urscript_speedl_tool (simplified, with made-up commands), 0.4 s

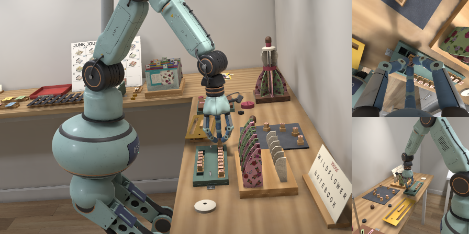R 83 540 1369, 0 100 0, -9 0 -100, 11, tips 0 -11 148, 13 7 147, -13 7 147. Base. Camera 604, -4 31 95, 99 11 0

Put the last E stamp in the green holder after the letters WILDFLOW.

speedl(in_tool([0.002, -0.002, 0.027, 0.14, 0.03, -0.05]), a=5)
rq_move(255)
set_thumb([0.000, 0.000, 0.000])
set_index([0.000, 0.000, 0.000])
set_middle([0.000, 0.000, 0.000])
set_base([0.000, 0.000, 0.000])
